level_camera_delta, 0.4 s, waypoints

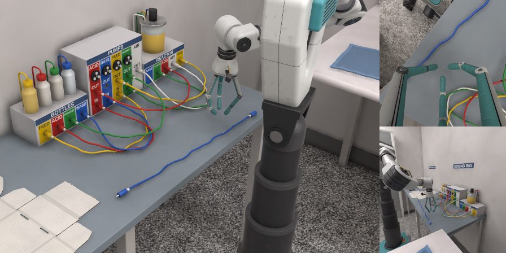R 133 957 1549, -3 100 2, -90 -4 43, 29, tips 0 -20 200, 18 10 200, -18 11 199. Base. Camera 1795, 2 55 83, 100 -3 0

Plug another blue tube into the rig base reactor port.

R545506479497525497499t500500500i500500500m500500500 B500500500
